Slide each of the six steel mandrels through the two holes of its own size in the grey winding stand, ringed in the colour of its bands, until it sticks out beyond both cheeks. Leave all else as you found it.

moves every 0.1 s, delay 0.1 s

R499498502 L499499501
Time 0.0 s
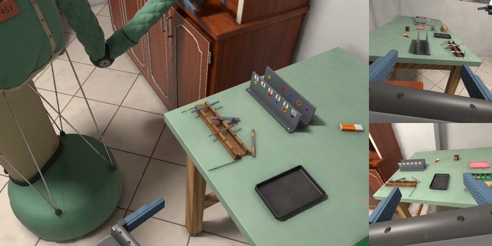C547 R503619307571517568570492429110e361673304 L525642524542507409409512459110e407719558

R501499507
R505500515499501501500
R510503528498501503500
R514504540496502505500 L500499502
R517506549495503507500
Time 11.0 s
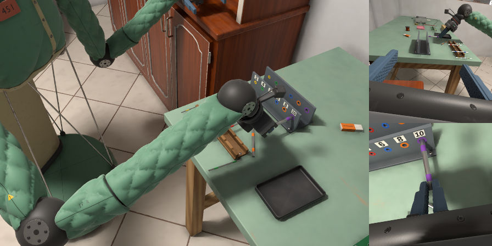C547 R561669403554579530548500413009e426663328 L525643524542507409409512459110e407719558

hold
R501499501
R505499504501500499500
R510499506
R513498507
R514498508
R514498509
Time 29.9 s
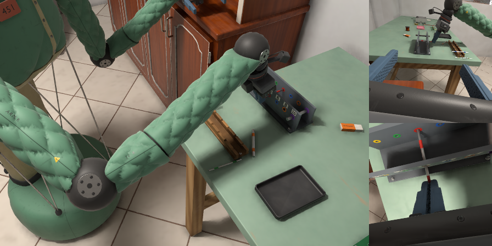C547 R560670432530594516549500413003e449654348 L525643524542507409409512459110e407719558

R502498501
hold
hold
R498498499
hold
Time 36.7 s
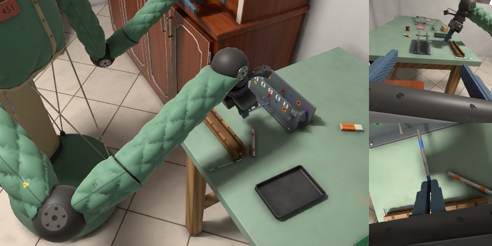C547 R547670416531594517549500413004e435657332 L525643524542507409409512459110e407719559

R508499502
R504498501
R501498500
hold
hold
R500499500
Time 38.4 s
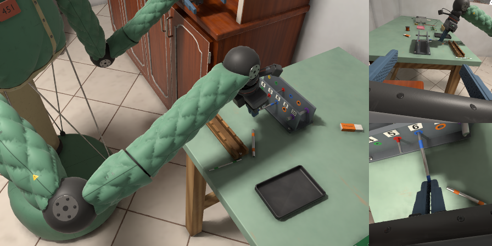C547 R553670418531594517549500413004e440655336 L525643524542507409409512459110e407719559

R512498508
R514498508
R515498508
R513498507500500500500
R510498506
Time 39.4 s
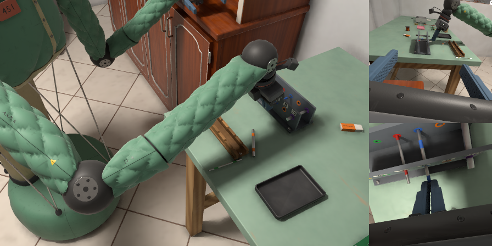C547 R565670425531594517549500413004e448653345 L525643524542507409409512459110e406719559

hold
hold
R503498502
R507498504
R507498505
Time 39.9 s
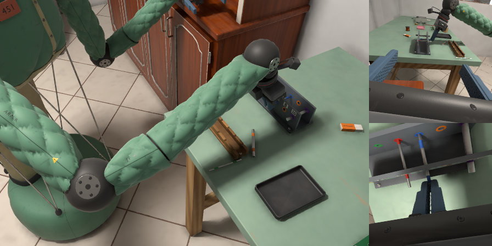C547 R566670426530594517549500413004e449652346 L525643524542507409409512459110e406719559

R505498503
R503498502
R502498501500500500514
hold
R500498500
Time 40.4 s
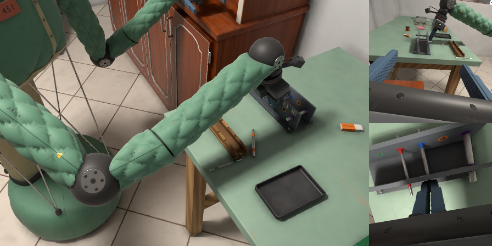C547 R569670427530594517548500413005e451651349 L525643524542507409409512459110e406719559

hold
hold
hold
R496493497
R491487493500501499500
R482483483500502499500
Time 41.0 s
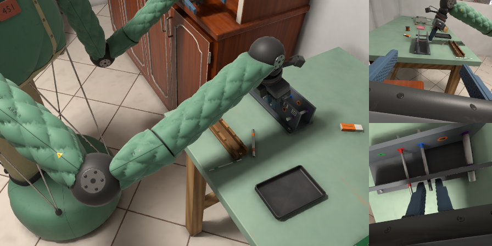C547 R569669426531594517548500412018e451651349 L525643525542507409409512459110e406719559

R472485473501503499500e482506476
R466490465e474510470
R465495462501502500500e471510469
R464498461500502500500
R463499460500502499500
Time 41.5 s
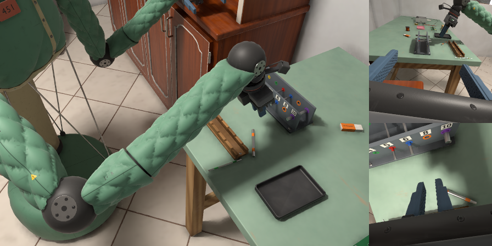C547 R554664411533593516544500410018e440653335 L525643524542507409409512459110e406719559

R464501461500502500500
R464502460501502500500
R464503461501502500500
R463506460
R465506461500502500500e459506475
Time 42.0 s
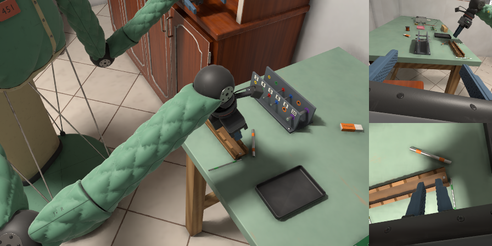C547 R535665391535593516541500409018e420656317 L525643524542507409409512459110e406719559

R467507463500502499500
R471510469500502499500
R479510476500502500500
R488510487
R495508495
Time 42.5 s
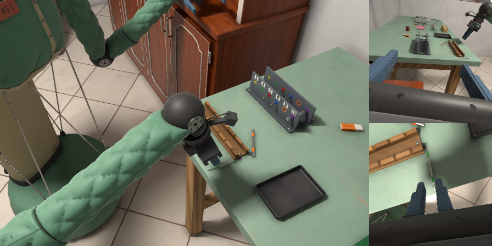C547 R521670375536592514538500407018e400658305 L525643524542507409409512459110e406719559

R498504499
hold
R499498500
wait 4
R500499501
hold
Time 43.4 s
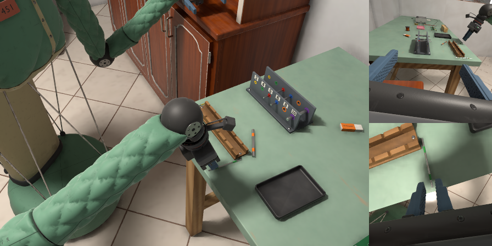C547 R520672374536592514538500407018e397658304 L525643524542507409409512459110e406719559

hold
hold
R499503500
R500509500501501499500
R500513501
R500512501500500500500
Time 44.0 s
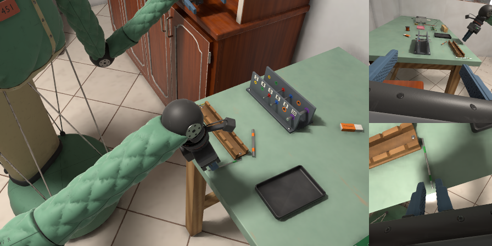C547 R520674375536592515537500407018e397659305 L525643524542507409409512459110e406719559

R500509500
R500506500
R500503500
R499501500
R499500500
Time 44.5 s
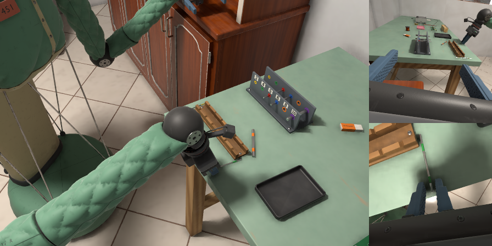C547 R521679375536592515537500407018e396661306 L525643524542507409409512459110e406719559

hold
hold
R499499500500500500482
hold
hold
hold
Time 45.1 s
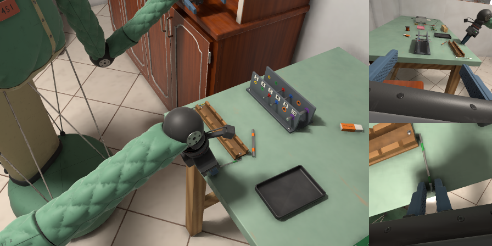C547 R521679375536592514537500407006e396661306 L525643524542507409409512459110e406719559

hold
hold
R500491501
R500481503
R502468512
R505461522500498500500
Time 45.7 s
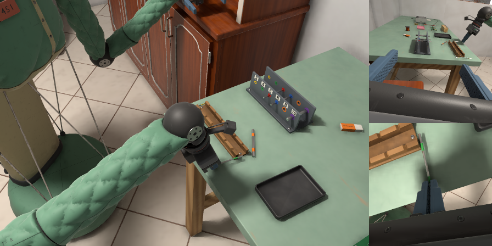C547 R521675376536592515537500407003e397660305 L525643524542507409409512459110e406719559

R509462534500497500500
R511469542500497500500
R513478550500497500500
R514484552500497500500
R515493553500496500500
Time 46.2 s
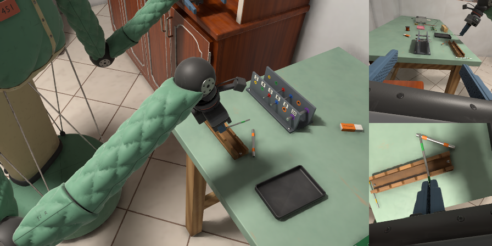C547 R527660396535592516542500409003e415656313 L525643524542507409409512459110e406719559

R516498553500496499500e536506536
R516506551500497499500
R516511549500497499500
R517515544
R516518537501498500500
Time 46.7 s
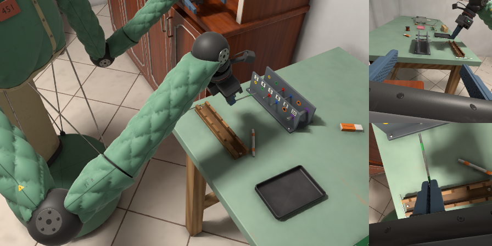C547 R537662423534592518547499412003e433658330 L525643525542507409409512459110e406719559

R513515524
R509510513
R505504506
R503501503
hold
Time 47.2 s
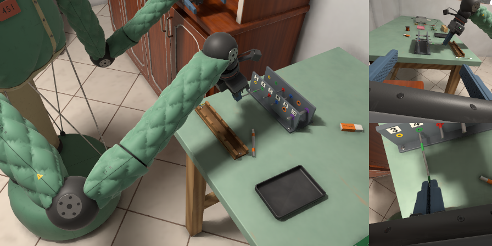C547 R543669433534592519548500412003e439660339 L525643524542507409409512459110e406719559

R500499500
hold
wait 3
R498498499
R498498498
hold
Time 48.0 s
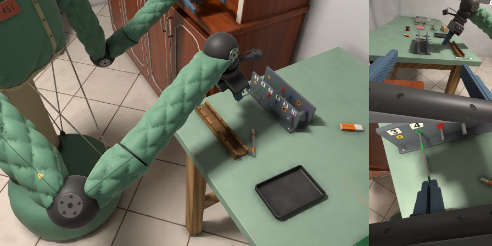C547 R543669433534592519548500412003e439660340 L525643524542507409409512459110e406719559

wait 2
R500498500
R501498501
R501499501
R501499501
R502498501
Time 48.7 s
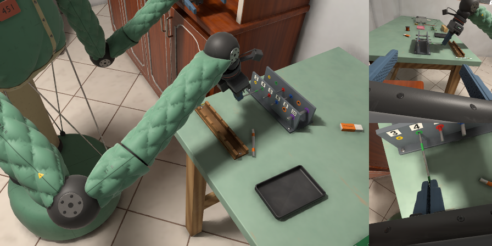C547 R544669433534592519548500412003e440660340 L525643524542507409409512459110e406719559

R502498502
hold
hold
R499498499
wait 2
R502498501
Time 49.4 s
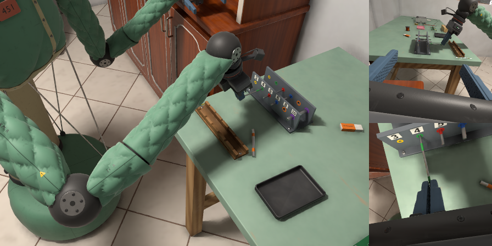C547 R545669434534592519548500412003e440659341 L525643524542507409409512459110e406719559

R505498503499500500500
R509498506
R512498507
R514498508
R515498509
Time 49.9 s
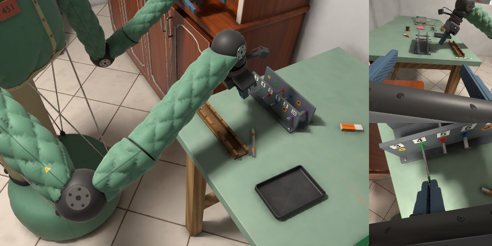C547 R549669436533593518548500413003e443658344 L525643525542507409409512459110e406719559

R513498507e510500515
R510498506
R507498504
R505498502
R503498502
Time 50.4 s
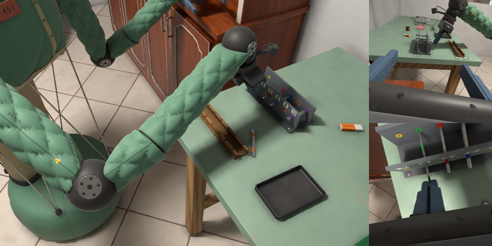C547 R555669440533592518548500413003e448657349 L525643524542507409409512459110e407719559

R503498502
hold
hold
R499498500
hold
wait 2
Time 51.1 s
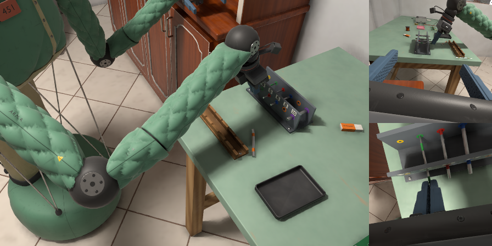C547 R557669440534592518548500413003e449656351 L525643524542507409409512459110e407719559

R502498502
R506498504
R507498504
R505498503
R503498501
R502498501500500500513
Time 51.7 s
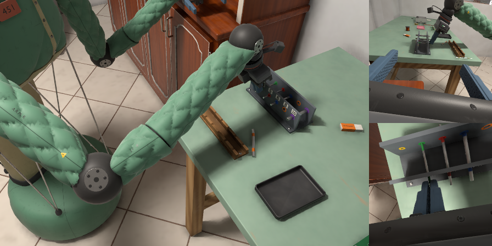C547 R560669442533592518548500413003e451655353 L525643525542507409409512459110e407719559

hold
hold
hold
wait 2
R495492498
R489487496
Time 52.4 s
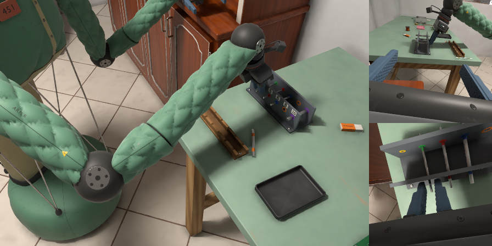C547 R561669442533593518548500413016e452655353 L525643524542507409409512459110e407719559

R476484492500501500500
R463487489
R453491487
R450496487e475515478
R447500488
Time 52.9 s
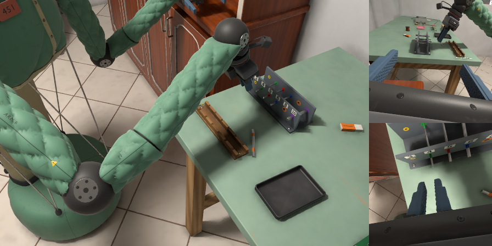C547 R547663439534592518548499412016e446656345 L525643524542507409409512459110e407719559

R446503488500501501500
R448505488
R447506488
R448508488
R450510489
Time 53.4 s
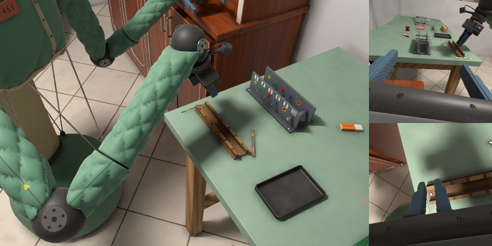C547 R520664433534592517547500412016e430664333 L525643524542507409409512459110e406719559

R457512491
R469512494500501501500
R482512496
R493509498
R497505499
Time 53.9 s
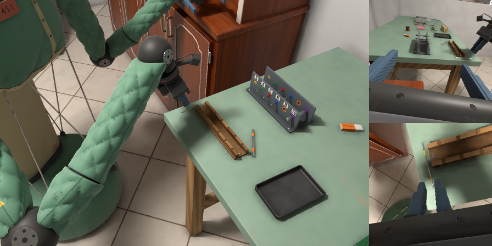C547 R502671429534593517546500411016e417669325 L525643525542507409409512459110e407719559

hold
hold
hold
R500503500500499500500
R501509500500497500500
R501512500
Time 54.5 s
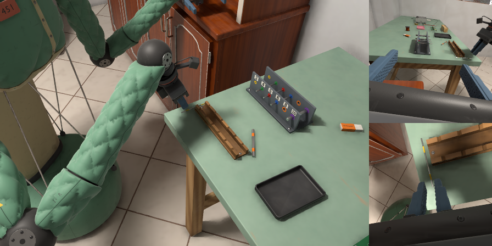C547 R501673429533593517546500411016e416669325 L525643524542507409409512459110e407719559

R500512499e493508502
R499509500
R499506500
R500503500
R499502500
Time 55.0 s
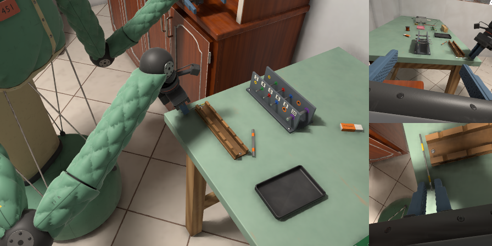C547 R502679429533593518548500412016e414672325 L525643525542507409409512459110e406719559

hold
hold
hold
R499499499500500499484
hold
hold
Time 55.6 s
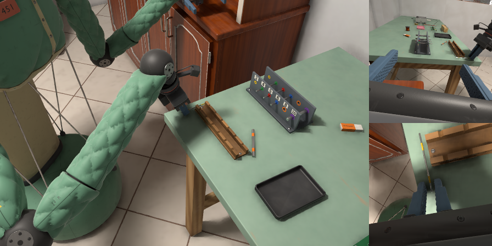C547 R502679429533593518548500412014e413672325 L525643524542507409409512459110e406719559

hold
hold
R499499500
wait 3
R500492500
R502485501
R512478503
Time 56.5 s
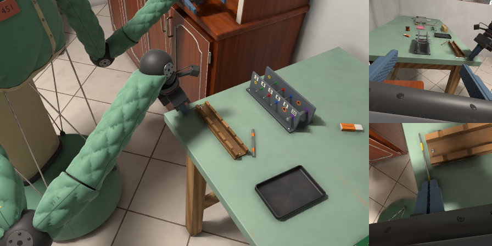C547 R502679429533593518548500412002e413672325 L525643524542507409409512459110e406719559

R524476506
R537480509
R544487512
R546492513
R545495513
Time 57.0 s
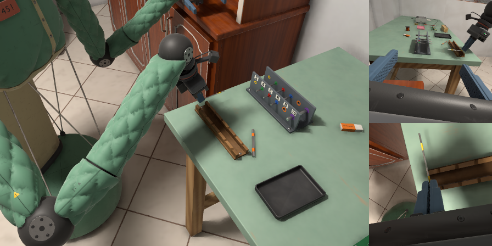C547 R517670433533593518548500412002e427666332 L525643524542507409409512459110e406719559

R540497512
R534498512
R522498509
R513498505
R507498503
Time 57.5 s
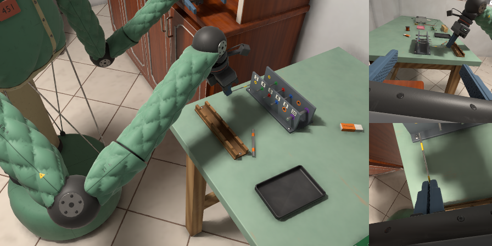C547 R536669439533593518548500412002e439662342 L525643525542507409409512459110e406719559

R504498502
hold
hold
hold
R499499500
R500498501
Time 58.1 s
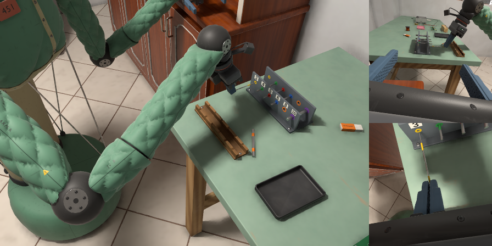C547 R539669440533593518548500412002e441661343 L525643525542507409409512459110e406719559

R501498502
R502498501
R502499501
R502499501
hold
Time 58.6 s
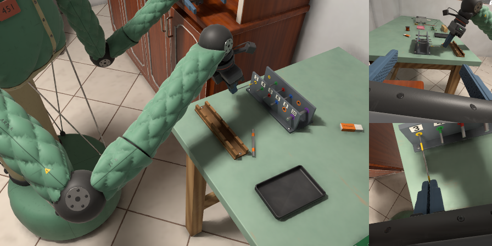C547 R540669441533593518548500412002e442661344 L525643524542507409409512459110e406719559

hold
R499498500
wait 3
R501498501
R505498503
R509498506
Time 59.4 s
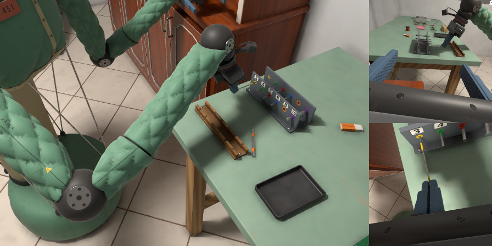C547 R541669442533593518548500412002e442660345 L525643524542507409409512459110e406719559

R513499507e510500515
R515499508
R514498508
R512497507
R510498506
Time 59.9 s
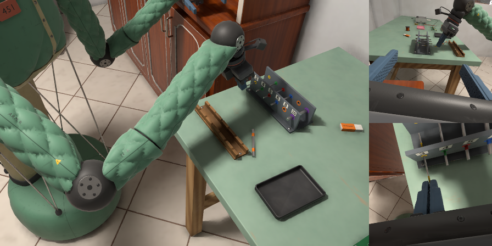C547 R548669446533593518548500412002e447659350 L525643525542507409409512459110e407719559

R508498505
R505498503
R504498502
R503498501
hold
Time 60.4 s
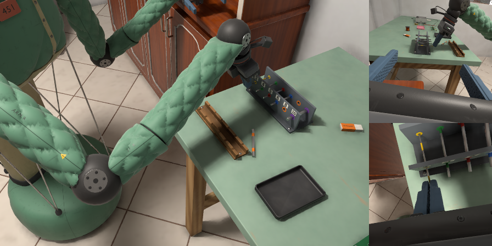C547 R552669448533593518548500412002e450658353 L525643525542507409409512459110e406719559

R500498500
hold
hold
R503498502
R506498504
R507498504
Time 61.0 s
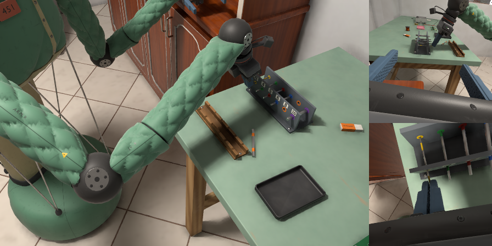C547 R554669449533593518548500412002e450658354 L525643524542507409409512459110e406719559

R505498503
R503498502
R502498501500500500513
hold
R500498500
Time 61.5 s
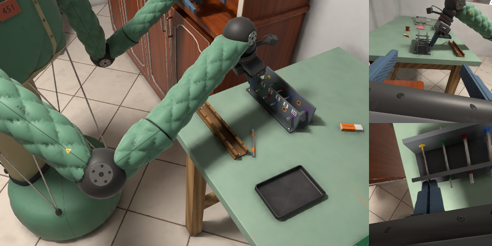C547 R556669450533593518548500412010e452656357 L525643524542507409409512459110e406719559

hold
hold
hold
R496492497
R495487495500502500500
R495487493500507500500
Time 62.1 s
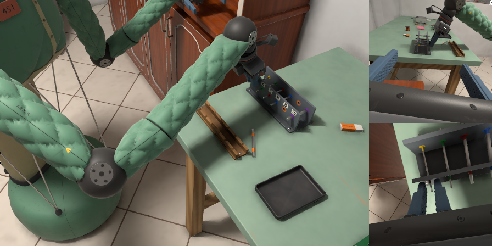C547 R556668450533593518548500412015e452656356 L525643525542507409409512459110e406719559

R497491492500513500507
R498493490500517500500
R498494490500518500500
R498495488500518499500e499505506
R498496488500518499500e500504505
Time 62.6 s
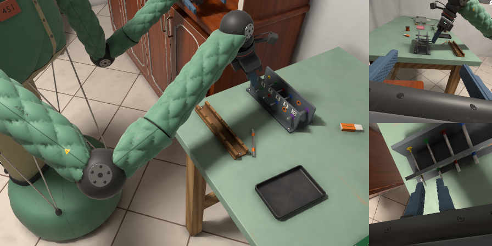C547 R555664446536593510527500404022e452656356 L525643525542507409409512459110e406719559

R498497488500519500500e503496500
R499498488499519500500e506486493
R499497487499518500500e507480490
R498498487500518500500e506480490
R498498487500518499500e506480491
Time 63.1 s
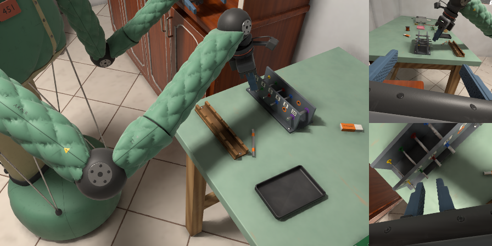C547 R555663439538592497494499400022e453652353 L525643524542507409409512459110e407719559

R499498487500518499500e506480492
R499498487500518500500e507479493
R498500487500518500500e507480495
R498500487500518500500e507480495
R498499487500518500500e507480496
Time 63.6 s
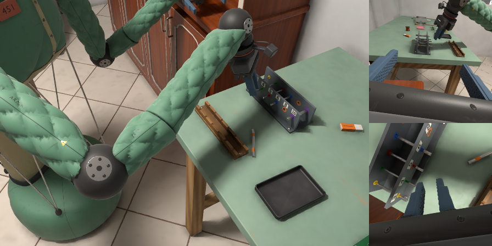C547 R555663433536592484461499408022e456641348 L525643524542507409409512459110e406719559

R498499486500518500500e507480497
R498499486500518500500e507478497
R498500486500518500500e506481498
R498500487500518500500e507481500
R498501487500518500500e507480500
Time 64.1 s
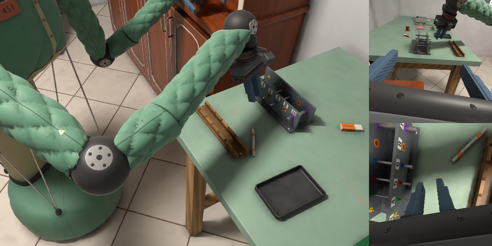C547 R554664426529592474434499425022e458630344 L525643524542507409409512459110e406719559

R498500487500519500500e507480501
R498501487500519500500e506481501
R498501487500518500500e506482502
R498500487500518500500e506482502
R497501488500518500500e506483503
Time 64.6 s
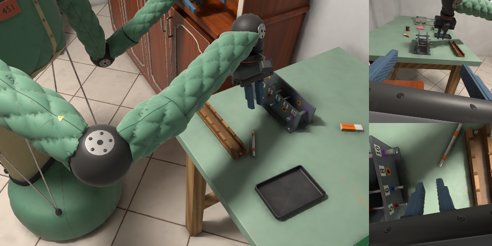C547 R554665419519592465413499451022e461620343 L525643524542507409409512459110e406719559

R497502489500518500500e506483504
R497502489500519500500e506484505
R498502488500519500500e506483505
R497502489500518500500e506483505
R498502489500518499500e506485506
